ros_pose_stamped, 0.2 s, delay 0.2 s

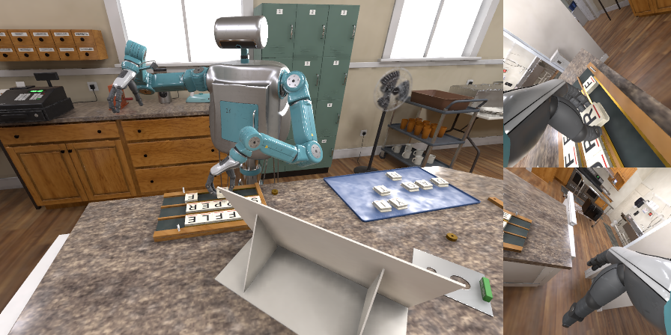R 421 -342 314, 0 0 -100, 100 0 0, 96, tips 15 -12 123, 21 106 124, 4 106 125. L 472 109 63, 8 4 -100, -59 81 -2, 40, tips 15 -19 124, 21 -73 125, 4 -74 126. Base. Camera 1064 506 542, -80 -37 -48, -42 91 -1
right_pose: {position: {x: 0.4206, y: -0.3422, z: 0.3144}, orientation: {x: 0.707, y: 0.707, z: 0.000, w: 0.001}}
right_gripper: {position: 0.0960}
right_thumb: {thumb_x: 0.0150, thumb_y: -0.0120, thumb_z: 0.1231}
right_index: {index_x: 0.0212, index_y: 0.1056, index_z: 0.1242}
right_middle: {middle_x: 0.0041, middle_y: 0.1063, middle_z: 0.1253}
left_pose: {position: {x: 0.4719, y: 0.1091, z: 0.0632}, orientation: {x: -0.310, y: 0.950, z: 0.006, w: 0.045}}
left_gripper: {position: 0.0397}
left_thumb: {thumb_x: 0.0150, thumb_y: -0.0188, thumb_z: 0.1244}
left_index: {index_x: 0.0210, index_y: -0.0731, index_z: 0.1254}
left_middle: {middle_x: 0.0038, middle_y: -0.0738, middle_z: 0.1256}
base: {forward: 0.0000, left: 0.0000, turn_left: 0.000}

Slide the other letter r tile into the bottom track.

right_pose: {position: {x: 0.4207, y: -0.3423, z: 0.3143}, orientation: {x: 0.707, y: 0.707, z: 0.001, w: 0.001}}
left_pose: {position: {x: 0.5295, y: 0.0090, z: 0.0631}, orientation: {x: -0.305, y: 0.951, z: 0.007, w: 0.056}}
left_gripper: {position: 0.0245}
left_thumb: {thumb_x: 0.0159, thumb_y: -0.0287, thumb_z: 0.1225}
left_index: {index_x: 0.0209, index_y: -0.0663, index_z: 0.1247}
left_middle: {middle_x: 0.0039, middle_y: -0.0706, middle_z: 0.1241}
